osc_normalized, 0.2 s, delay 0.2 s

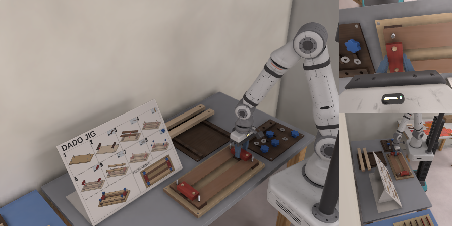R 341 182 899, 0 0 -100, -21 98 0, 37. Base. Camera -594 1032 1922, 73 -40 -55, -50 -87 -4

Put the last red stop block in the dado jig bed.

[0.000, 0.000, 0.000, 0.000, 0.000, 0.000, 0.14, 0.000, 0.000, 0.000]
